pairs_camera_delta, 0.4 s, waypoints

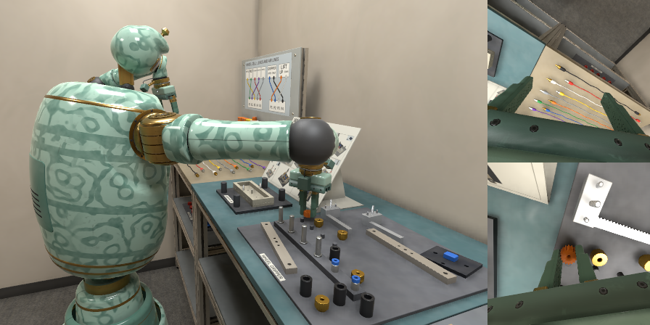R 190 144 903, 0 97 24, 77 15 -62, 22. L -305 -190 1260, 16 92 36, -65 -18 74, 110. Base. Camera 388, 0 -97 -24

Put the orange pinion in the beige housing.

R: position x=-39 y=-41 z=+38 grip=-22 | L: position x=+0 y=+0 z=-1 rotation rx=-0.3 ry=-0.1 rz=+0.1 | base forward=+0 left=+0 turn_left=+0.0
